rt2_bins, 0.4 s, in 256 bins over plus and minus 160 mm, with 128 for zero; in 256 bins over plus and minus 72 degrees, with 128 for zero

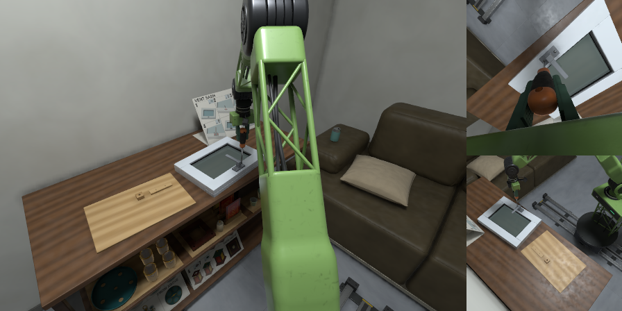R 851 -273 201, 0 0 -100, 8 100 0, 31. Camera 20 158 738, 75 -35 -56, -42 -91 0

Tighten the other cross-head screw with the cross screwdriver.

0 128 128 132 128 128 153 253
